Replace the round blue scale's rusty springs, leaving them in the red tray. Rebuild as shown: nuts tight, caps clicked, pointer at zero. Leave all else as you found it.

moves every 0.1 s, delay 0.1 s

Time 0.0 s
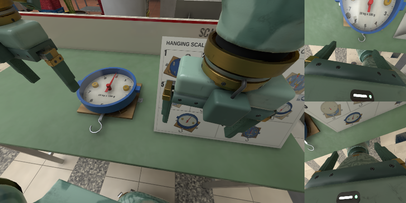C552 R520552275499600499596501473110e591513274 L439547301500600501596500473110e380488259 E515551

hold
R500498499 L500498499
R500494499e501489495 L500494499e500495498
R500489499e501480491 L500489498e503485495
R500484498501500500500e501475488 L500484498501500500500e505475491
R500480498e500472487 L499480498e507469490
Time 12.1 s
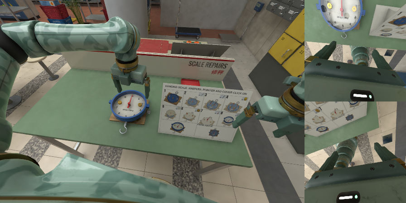C552 R582586287500600500596500473110e632534235 L480586329500600500596500473110e408531318 E515551

B501514497
B501523494
L497500501 B502532492
B503540491
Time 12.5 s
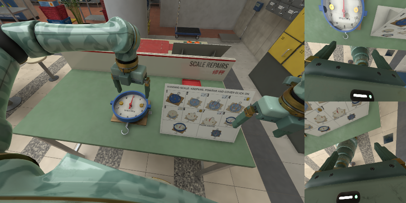C552 R582586288500600500596500473110e632534235 L480586329500600500596501473110e408531319 E515551

B503546489
B503552488
B503556487
B504559486
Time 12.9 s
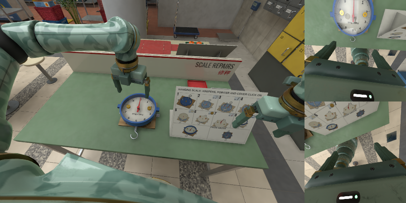C552 R582586287500600500596500473110e632534235 L480586329500600500596500473110e408531318 E515551

B504560486
B504560486
B503559486
B503555487
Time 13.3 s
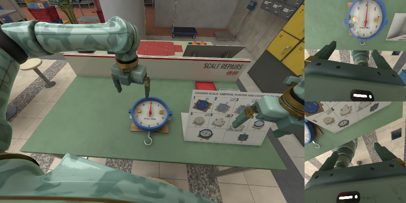C552 R582586287500600500596500473110e633534235 L480586329500600500596500473110e408531318 E515551

B503550488
B503544490
B502538491
B502529493
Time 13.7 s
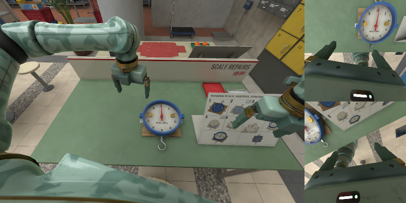C552 R582586287500600500596500473110e633534235 L480586329500600500596500473110e409531318 E515551

B501520495
B501511498
hold
hold
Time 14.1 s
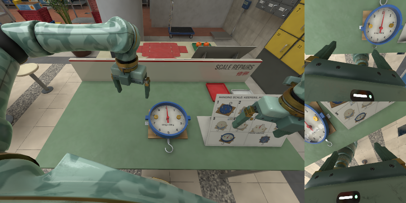C552 R582586287500600500596500473110e633534235 L480586329500600500596500473110e409531318 E515551

hold
hold
hold
hold
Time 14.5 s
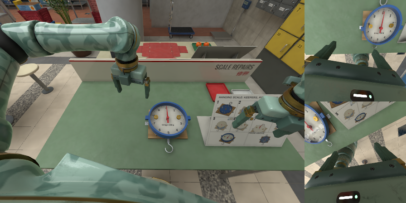C552 R582586287500600500596500473110e632534235 L480586329500600500596500473110e408531318 E515551

hold
E495505
E484518
E475529
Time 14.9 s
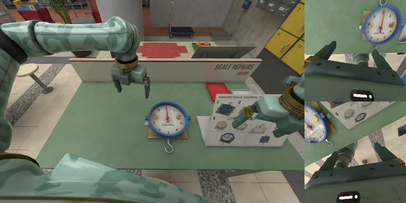C552 R582586288500600500596500473110e632534236 L479586329500600500596500473110e408531318 E515552

E476528
hold
hold
hold
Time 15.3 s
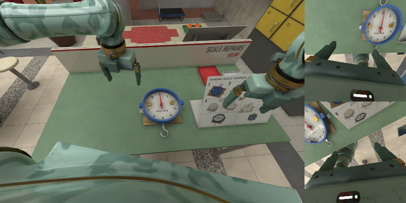C558 R576584297500600500598500482110e631532250 L470584328500600500598500482110e400529311 E510558

hold
hold
hold
L503513501500512500460
L507526503500524500460
